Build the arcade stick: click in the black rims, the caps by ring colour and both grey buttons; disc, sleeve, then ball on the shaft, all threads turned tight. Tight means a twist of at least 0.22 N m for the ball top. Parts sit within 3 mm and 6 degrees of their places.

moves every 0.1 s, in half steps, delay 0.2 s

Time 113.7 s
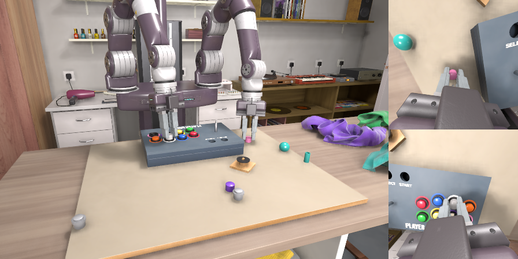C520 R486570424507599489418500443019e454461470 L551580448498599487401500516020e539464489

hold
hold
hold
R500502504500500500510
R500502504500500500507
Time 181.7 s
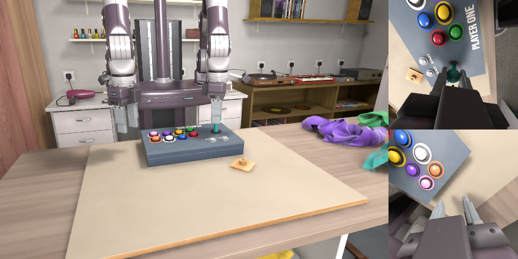C520 R454564424500600501463501407045e440458472 L523562443501600500540499592031e521456492

L500500502502608500500
L500500502502584500500
L500500502500540500500
hold
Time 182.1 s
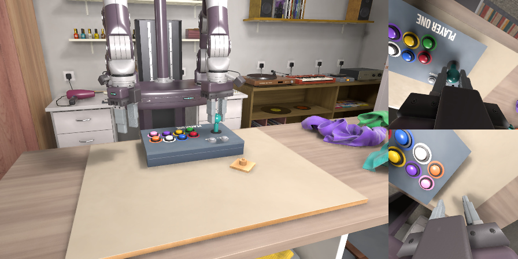C520 R454564425500600501463501407045e440458472 L523562443500600500593499536031e521456492

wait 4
L500498502
hold
hold
L500498502500500500510
hold
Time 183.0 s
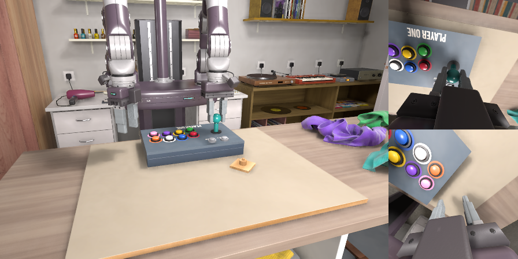C520 R454564424500600501463501407045e440458472 L523562443500600500596499527031e521456492

hold
hold
L500502504500474500500
L500502504500432500500
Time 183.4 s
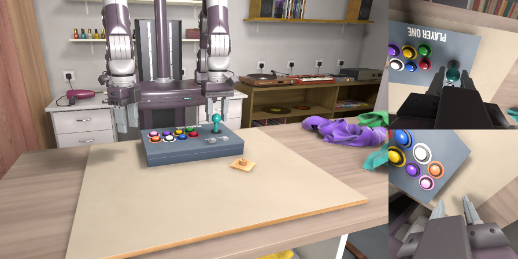C520 R454564425500600501463501407045e440458472 L523562443500600500596500527041e521456492

L500502502500402500500
L498502502500394500500
L498502502500392500500
L500502502500392500500
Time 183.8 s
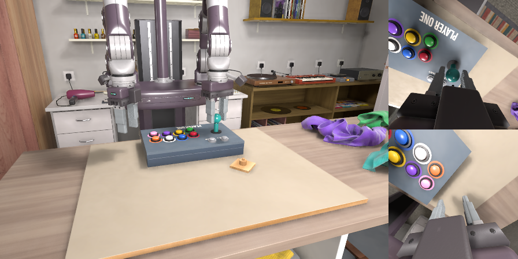C520 R454564425500600501463501407045e440458472 L523562443500600500568500573041e521456492

L500502504500392500500
L500502504502394500500
L500502502502394498500
L500502502500392498500
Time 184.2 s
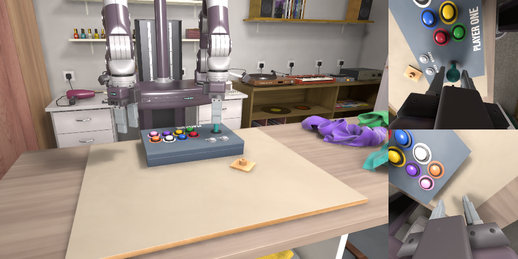C520 R454564424500600501463501407045e440458472 L523562443500600500493500600041e521456492

L498502502498392500500
L498502502500394500500
L500502502500394500500
L500502502500392500500
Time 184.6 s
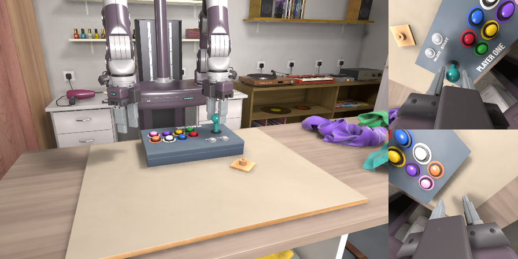C520 R454564424500600501463501407045e440458472 L522562443500600501422500562041e521456492

L500502504500392500500
L500502504500392500500
L500500502500394500500
L500500502500394498500
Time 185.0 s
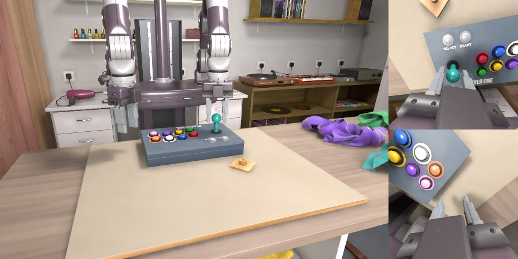C520 R454564424500600501463501407045e440458472 L523562443500600501401500485041e521456492

L498502502500392498500
L498502502500392500500
L500502502500394500500
L500502502500394500500
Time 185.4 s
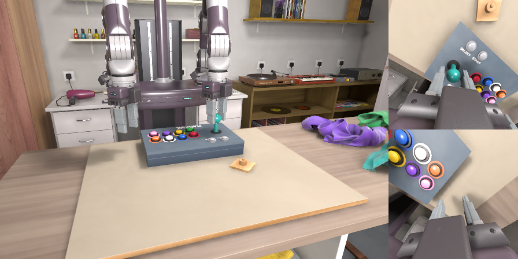C520 R454564424500600501463501407045e440458472 L522562443501600501444501417041e521456492

L500502502498392500500
L500502502498392498500
L500502504500392498500
L498502502500394500500
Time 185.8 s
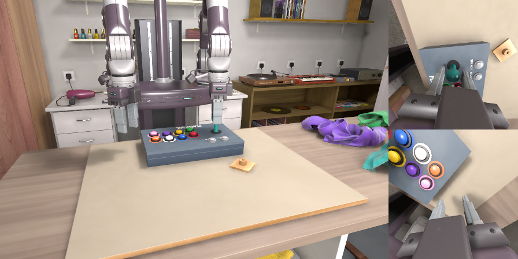C520 R454564424500600501463501407045e440458472 L523562443500600500522500403041e521456492

L498502502500394500500
L500502502500392500500
L500502502500416500500
L500500502500462498500
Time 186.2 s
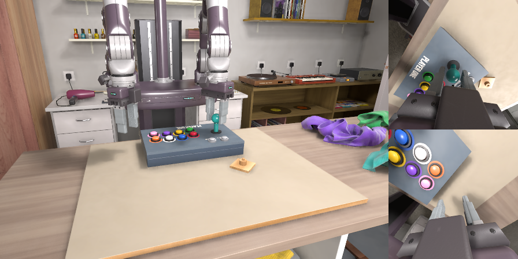C520 R454564424500600501463501407045e440458472 L522562443500600501586500450041e521456492

L500500502500492498500
hold
hold
L500502504498500500485
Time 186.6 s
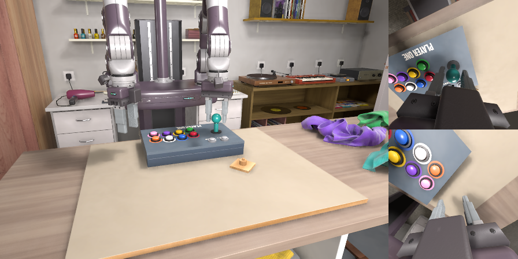C520 R454564424500600501463501407045e440458472 L523562443501600501597500476041e521456492

hold
hold
hold
L500502502500526500500
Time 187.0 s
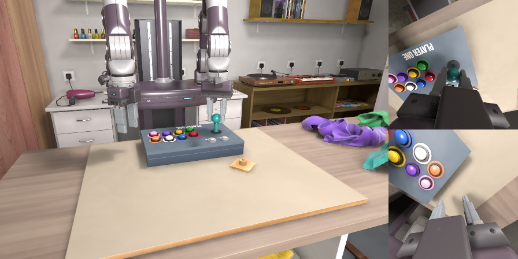C520 R454564424500600501463501407045e440458472 L523562443501600500597500476031e521456492

L500502502500568500500
L500502502500598500500
L500502502500606502500
L500502502500606502500
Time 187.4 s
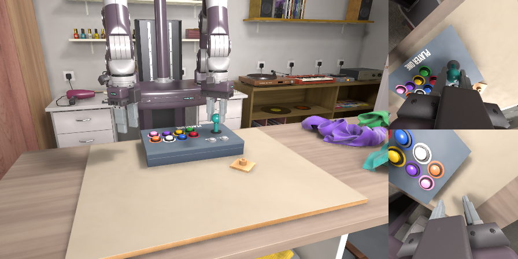C520 R454564425500600501463501407045e440458472 L522562443501600500577500436031e521456492

L500502502502608500500
L500502502502608500500
L500502502502606502500
L500502502502608502500
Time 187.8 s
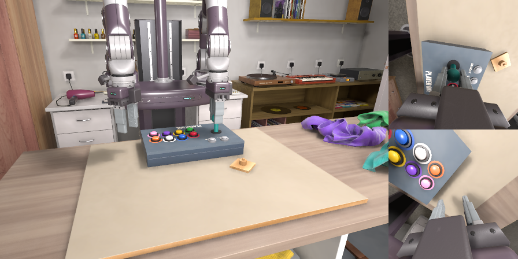C520 R454564425500600501463501407045e440458472 L522562443501600500505500400031e521456492

L500502502502608500500
L500502502502606500500
L500502502502608500500
L500502502502608500500
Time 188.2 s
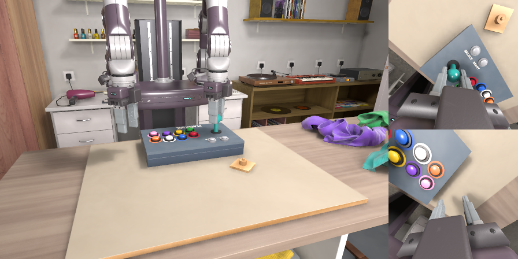C520 R454564425500600501463501407045e440458472 L522562443500600500431500428031e521456492

L500502502502606500500
L500502502500606500500
L500502502500608500500
L500500502500608500500
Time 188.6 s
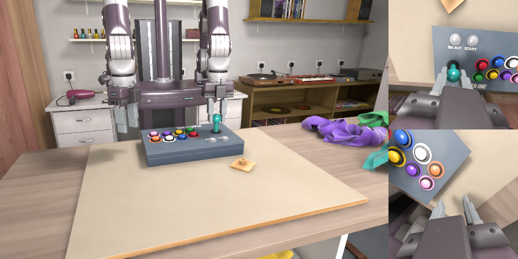C520 R454564425500600501463501407045e440458472 L523562443500600500400500502031e521456492

L500500502500606500500
L500500502500608500500
L500500502500608500500
L500500502500606500500
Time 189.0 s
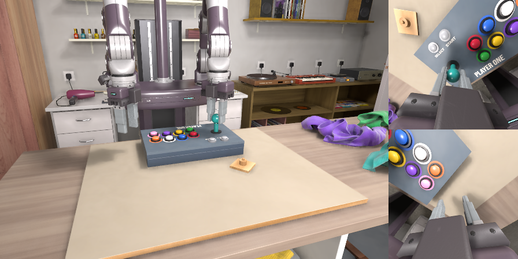C520 R454564424500600501463501407045e440458472 L523562443500600501434500575031e521456492

L500500502500606500500
L500500502500608500500
L498500502500608500500
L498500502500606500500
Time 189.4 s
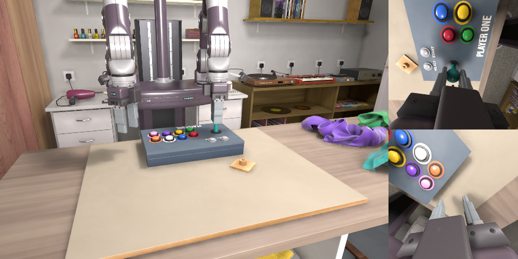C520 R454564424500600501463501407045e440458472 L523562443501600500510499600031e521456492

L500500502502606500500
L500500502502608500500
L500500502502608500500
L500500502502584500500
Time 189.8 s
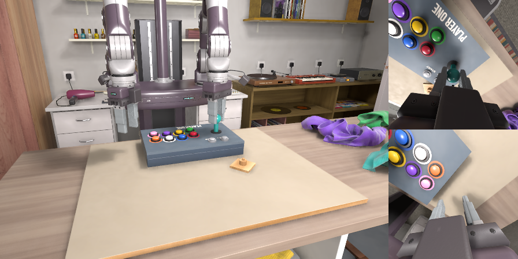C520 R454564425500600501463501407045e440458472 L523562443501600500579499561031e521456492

L500500502500538500500
L500500502500510500500
hold
hold
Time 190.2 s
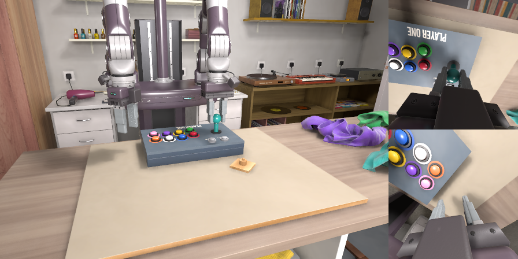C520 R454564424500600501463501407045e440458472 L523562443500600500596499527031e521456492

L500500502500498500510
hold
L500500504500500500500
hold
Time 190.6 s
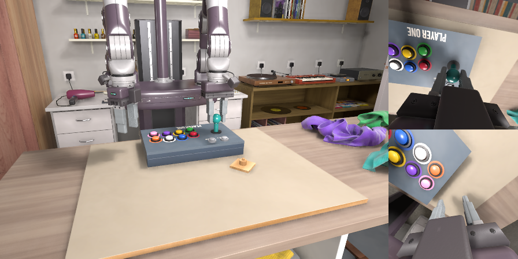C520 R454564424500600501463501407045e440458472 L523562443500600500596500527041e521456492

L498502502500476500500
L498502502500432500500
L500502502500402500500
L500502504500394500500
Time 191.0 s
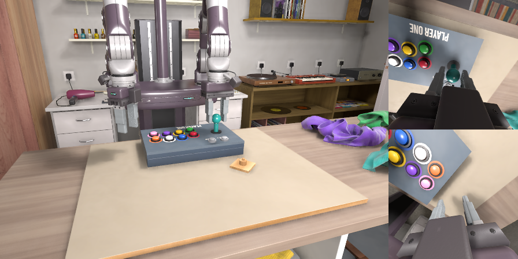C520 R454564424500600501463501407045e440458472 L522562443500600500587500549041e521456492

L500502504500392500500
L500502502500392498500
L500502502500392498500
L498502502500394500500
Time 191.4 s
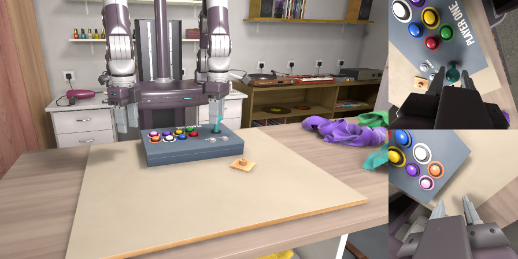C520 R454564425500600501463501407045e440458472 L523562443501600501523499597041e521456492

L500502502500394500500
L500502502500392500500
L500502502500392500500
L500500502500394500500
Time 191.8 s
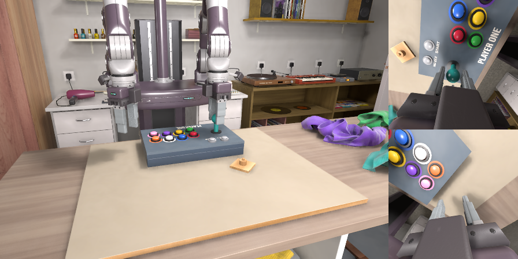C520 R454564424500600501463501407045e440458472 L523562443500600501444500583041e521457492

L500500502500394500500
L498502502500392500500
L498502504500392500500
L500502504500392498500
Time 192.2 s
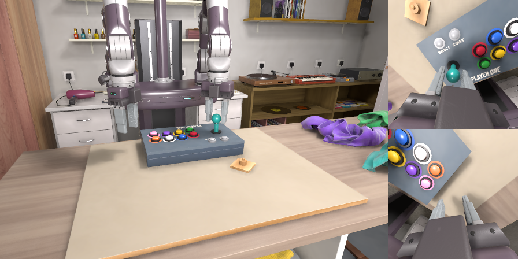C520 R454564425500600501463501407045e440458472 L523562443500600501401500516041e521457492

L500502502500394498500
L500502502500394500500
L500502502500392500500
L500502502500392500500
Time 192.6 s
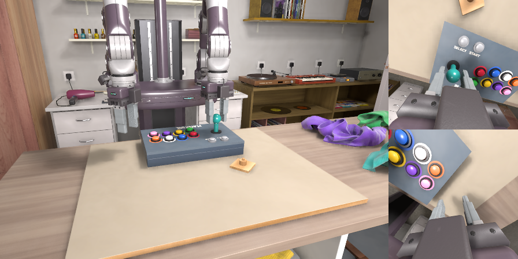C520 R454564424500600501463501407045e440458472 L523562443500600501421501439041e521457492

L498502502498394500500
L498502502498392498500
L500500502500392500500
L500500502500394500500
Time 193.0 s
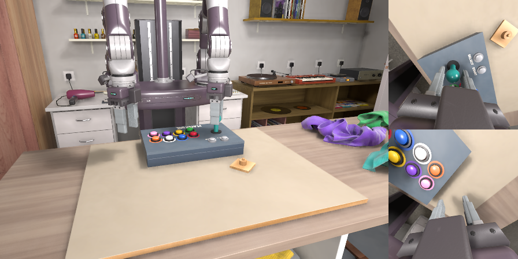C520 R454564424500600501463501407045e440458472 L523562443500600501492501400041e521457492

L500502502500394500500
L500502504500394500500
L500502504500392498500
L498502502500392498500
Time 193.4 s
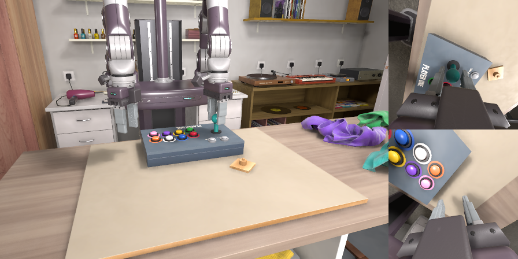C520 R454564424500600501463501407045e440458472 L523562443500600501567501426041e521457492

L498502502500418500500
L500502502500462500500
hold
hold
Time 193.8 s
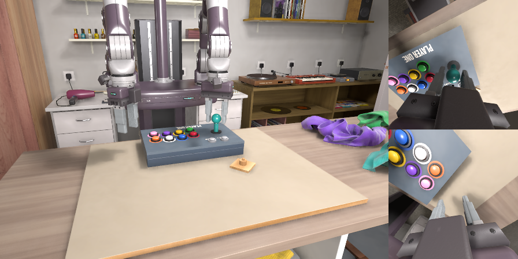C520 R454564424500600501463501407045e440458472 L523562443500600501597500475041e521457492

L500502502498500500485
hold
hold
hold
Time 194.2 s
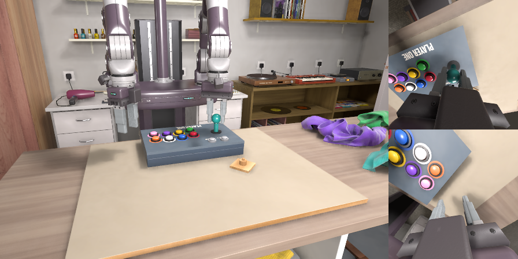C520 R454564424500600501463501407045e440458472 L522563443500600500597500476031e521457492

L500500502500508500500
L500500502500546500500
L500500502500586500500
L500500502500604500500
L500500502500608500500
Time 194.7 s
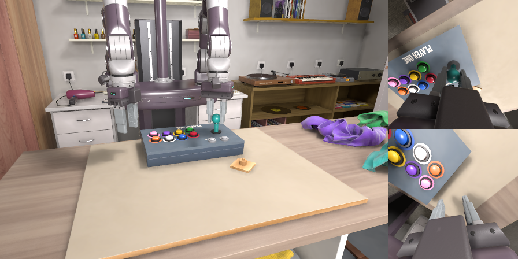C520 R454564424500600501463501407045e440458472 L522563443500600501588500453031e521457492

L500500502500608500500
L500500502500606500500
L500500502500606500500
L500500502500608500500
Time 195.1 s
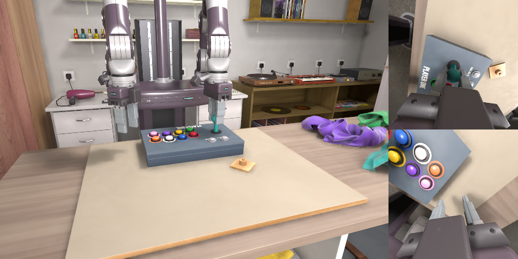C520 R454564425500600501463501407045e440458472 L522563443500600501526500403031e521457492

L500500502500608502500
L500500502500606502500
L500500502500606500500
L500500502500608500500
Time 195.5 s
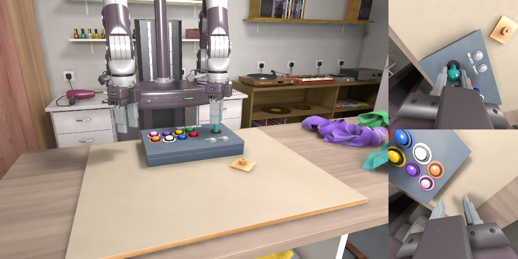C520 R454564424500600501463501407045e440458472 L522563443500600501447500415031e521457492

L500500502500608500500
L500500502500606500500
L500500502500608500500
L500500502500608500500
